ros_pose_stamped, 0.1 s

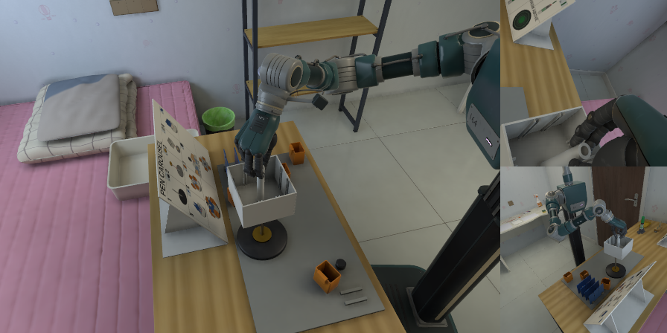R 592 55 316, 2 0 -100, 51 86 1, 9, tips 15 33 124, 24 58 125, 6 57 125, -10 42 56, -22 42 50. Base. Camera 593 612 884, 3 -71 -71, -100 -2 -2
pose: {position: {x: 0.5920, y: 0.0547, z: 0.3156}, orientation: {x: 0.263, y: 0.965, z: 0.002, w: 0.010}}
gripper: {position: 0.0091}
thumb: {thumb_x: 0.0150, thumb_y: 0.0332, thumb_z: 0.1241}
index: {index_x: 0.0243, index_y: 0.0580, index_z: 0.1254}
middle: {middle_x: 0.0063, middle_y: 0.0566, middle_z: 0.1253}
ring: {ring_x: -0.0104, ring_y: 0.0424, ring_z: 0.0556}
little: {little_x: -0.0220, little_y: 0.0417, little_z: 0.0505}
base: {forward: 0.0000, left: 0.0000, turn_left: 0.000}

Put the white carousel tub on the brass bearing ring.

pose: {position: {x: 0.5880, y: 0.0409, z: 0.3003}, orientation: {x: 0.262, y: 0.965, z: -0.001, w: 0.007}}
gripper: {position: 0.0000}
thumb: {thumb_x: 0.0168, thumb_y: 0.0472, thumb_z: 0.1199}
index: {index_x: 0.0221, index_y: 0.0504, index_z: 0.1235}
middle: {middle_x: 0.0056, middle_y: 0.0503, middle_z: 0.1223}
ring: {ring_x: -0.0107, ring_y: 0.0426, ring_z: 0.0555}
little: {little_x: -0.0215, little_y: 0.0417, little_z: 0.0503}
